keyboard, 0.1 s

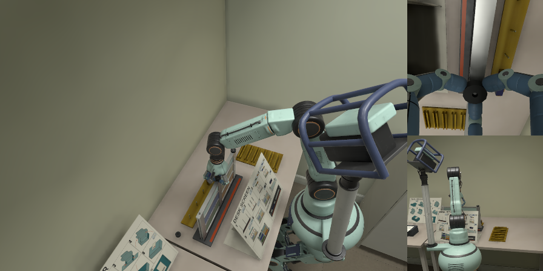R -10 1018 692, 0 100 0, -63 0 77, 22, tips 0 -20 131, 17 9 132, -16 10 131. Base. Camera 1266, -6 72 69, 100 8 0

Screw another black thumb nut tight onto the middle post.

> a1 e12 x15
